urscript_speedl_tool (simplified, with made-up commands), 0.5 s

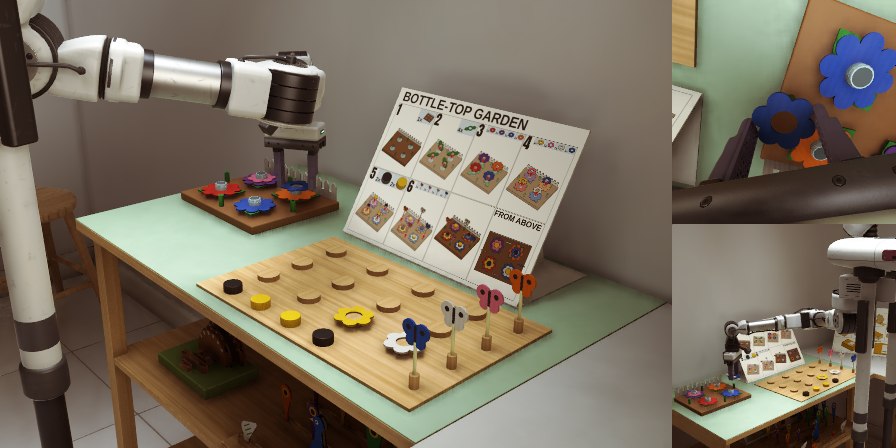R -78 518 1540, 1 100 -1, -94 1 34, 55. Base. Camera 601, 0 37 93, 100 0 0

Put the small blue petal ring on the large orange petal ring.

speedl(in_tool([-0.128, 0.060, 0.035, 0.00, 0.00, 0.00]), a=5)
rq_move(148)
set_base([0.000, 0.000, 0.000])
